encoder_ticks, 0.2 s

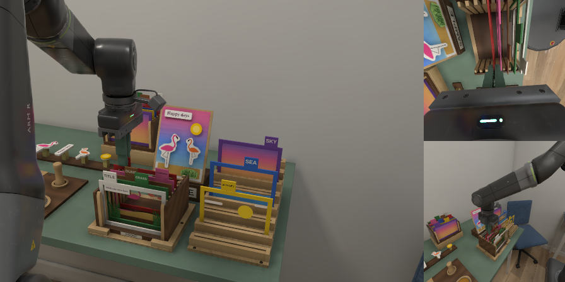R joints -15 28 89 0 63 108, 518 59 150, 0 0 -100, -100 5 0, 2. Torso joints 398. Camera -144 -274 518, 90 18 -40, 22 -97 4
1872,2367,3059,2046,2767,3279,2,398

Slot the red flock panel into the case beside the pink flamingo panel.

1874,2372,3066,2050,2753,3275,22,398
